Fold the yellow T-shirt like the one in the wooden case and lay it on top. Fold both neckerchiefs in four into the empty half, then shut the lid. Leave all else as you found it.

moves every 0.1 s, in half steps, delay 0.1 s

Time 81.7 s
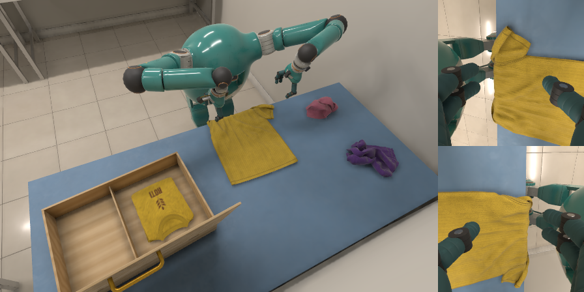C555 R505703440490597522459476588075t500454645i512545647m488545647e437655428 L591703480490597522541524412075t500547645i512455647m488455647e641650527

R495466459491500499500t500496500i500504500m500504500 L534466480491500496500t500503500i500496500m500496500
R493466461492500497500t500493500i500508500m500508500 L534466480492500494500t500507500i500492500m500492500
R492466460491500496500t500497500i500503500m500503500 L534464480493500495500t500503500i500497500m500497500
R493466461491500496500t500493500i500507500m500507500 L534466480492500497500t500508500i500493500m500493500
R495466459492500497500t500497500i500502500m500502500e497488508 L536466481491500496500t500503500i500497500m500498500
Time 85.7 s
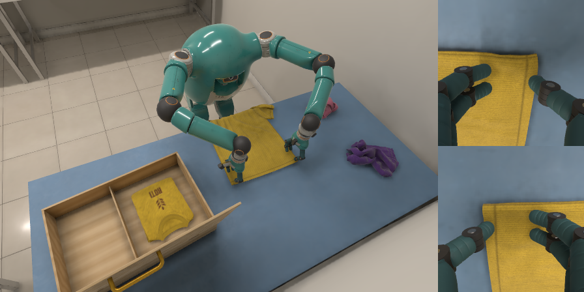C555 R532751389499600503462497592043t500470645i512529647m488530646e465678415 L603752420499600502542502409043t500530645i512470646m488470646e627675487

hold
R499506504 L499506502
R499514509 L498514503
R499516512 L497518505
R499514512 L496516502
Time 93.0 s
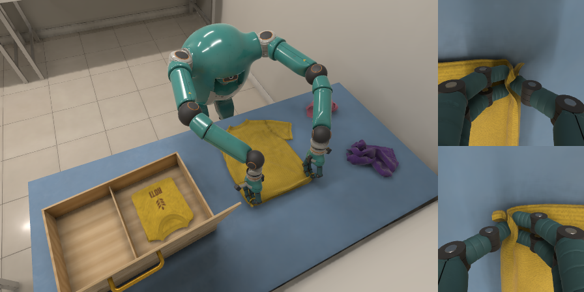C555 R553753358513596473460530587000t500492642i512509644m488509644e485685416 L623755391513595473540470413000t500507642i512491645m488492644e619683479

R514500480492500497500 L513500482
hold
hold
hold
hold
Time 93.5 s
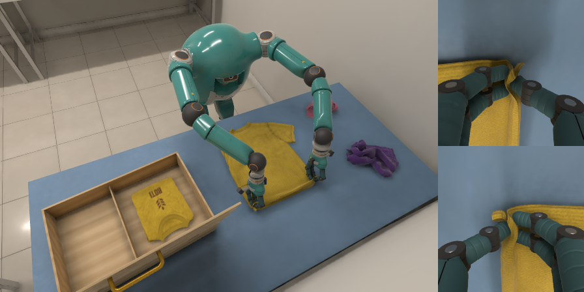C555 R555753356514594470460533586000t500492642i512509644m488509644e487686417 L624755388514595471540468414000t500507642i512491645m488492644e619684479

hold
L500502497t500480489i500517492m500516492
L502502494t500482490i500516493m500515493
L502502494t500488494i500512496m500510496
L502500494498500499500t500501500i500501500m500500499
L505500493t500509503i500494501m500493502
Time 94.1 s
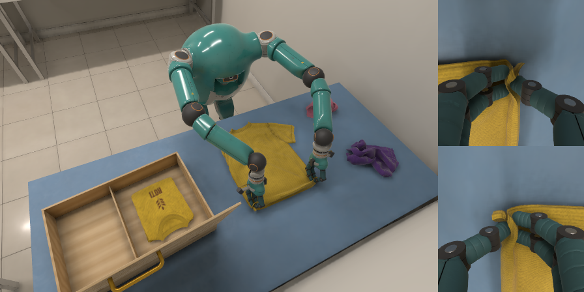C555 R555753356514594470461533586000t500492642i512509644m488509644e487686417 L624755387514594470540467414000t500508643i512490646m488491645e617685478

L505500493498500499500t500511503i500493501m500491502
L502502494t500514503i500490501m500489502
L502502494t500506501i500495501m500494501
L502502494498500499500t500505500i500494500m500495500
L502500494t500503500m500497500
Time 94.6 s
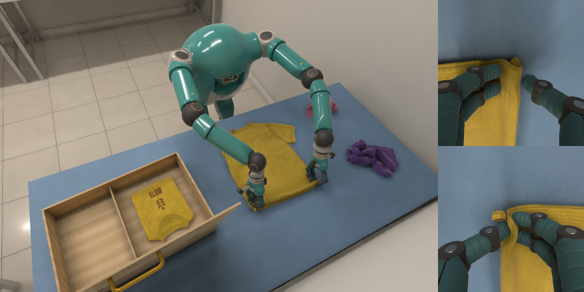C555 R555753356514594470461533586000t500492642i512509644m488509644e487686417 L625755385515594469539466415023t500521646i512481647m488480647e616686477

L503500495t500505500i500495500m500495500
L503498495497500500500
L501486498t500504500i500496500m500496500
L500472500t500503500i500496500m500497500
L499462502t500503500i500496500m500497500
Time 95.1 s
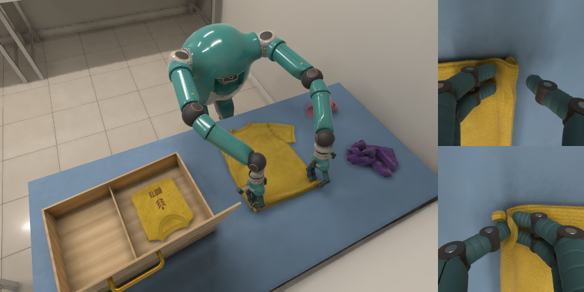C555 R555753356514594470461533586000t500492642i512509644m488509644e487686417 L626752384515594468539465415035t500527646i512475647m488475647e616685477

L497460505503500500500t500503500i500496500m500496500
L492454519508500503500t500505500i500495500m500495500
L487446532511500505500t500503500i500497500
L487444540513500507500t500506500i500494500m500494500
L484442540514500508500t500503500i500497500m500497500
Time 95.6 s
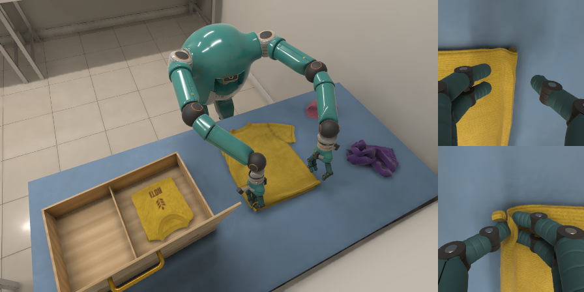C555 R555753356514594470461533586000t500492642i512509644m488509644e487686417 L623739390512596474540472413046t500532646i512469647m488469647e619676480

L485442538517500507500t500507500i500493500m500494500
L485444538517500507500t500503500i500497500m500497500
L485444538514500508500t500507500i500493500m500493500
L485444538514500508500t500503500i500496500m500496500
L485444538515500506500t500508500i500492500m500492500
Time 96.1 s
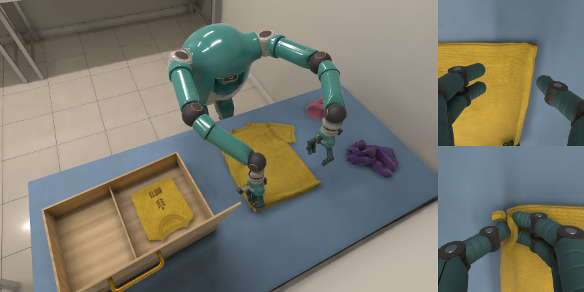C555 R555753356514594470461533586000t500492642i512509644m488509644e487686417 L619724401505599488542487410061t500540646i512461647m488462647e620667483

L483442537515500506500t500503500i500496500m500496500
L485442538514500508500t500508500i500492500m500492500
L484444540514500508500t500504500i500496500m500496500
L481454540511500505500t500507500i500493500m500493500e501468516
L474462540i500496500m500496500
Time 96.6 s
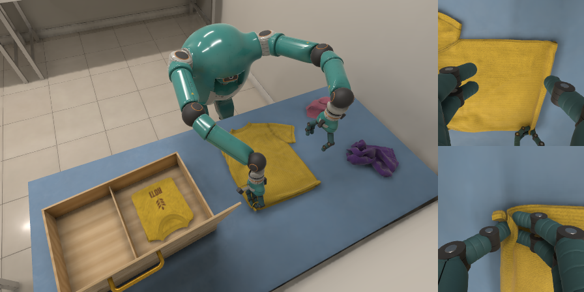C555 R555753356514594470461533586000t500492642i512509644m488509644e487686417 L614709412500600500542500409077t500548646i512453647m488454647e620659486

L473466542503500500500t500506500i500494500m500493500
L473466542m500496500
L473466542503500502500t500506500i500494500m500494500
L471466541t500503500i500497500m500497500
L471466541503500502500t500506500i500494500m500494500
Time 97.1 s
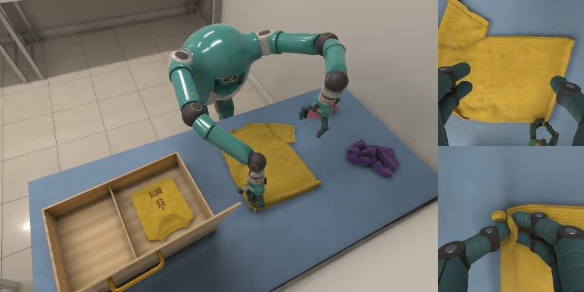C555 R555753356514594470461533586000t500492642i512509644m488509644e487686417 L607699424499600502542502409092t500556646i512446647m488446647e624652494

L473466542t500503500i500497500m500497500
L474466540t500506500i500494500m500494500
L471466541503500502500t500503499i500497499m500497499
L471466541t500506499i500494499m500494499
L475468539i500495500
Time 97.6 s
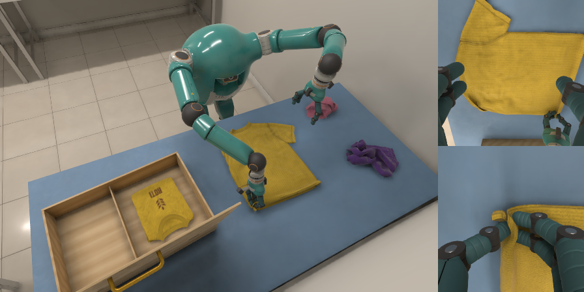C555 R555753356514594470461533586000t500492642i512509644m488509644e487686417 L599690435498600504542504409105t500562646i512440646m488440647e626647501

L485480524503500500500i500496500m500496500
L494494508
hold
hold
hold
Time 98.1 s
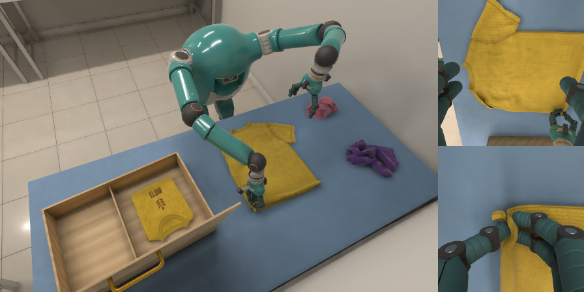C555 R555753356514594470461533586000t500492642i512509644m488509644e487686417 L597688438498600505542505410112t500565645i512436647m488436646e627646502

R502500501
R503500502 B501498500
R505500506 B502496500
R507500507 B502495500
R509500509 B502494500
R511500513 B503492500
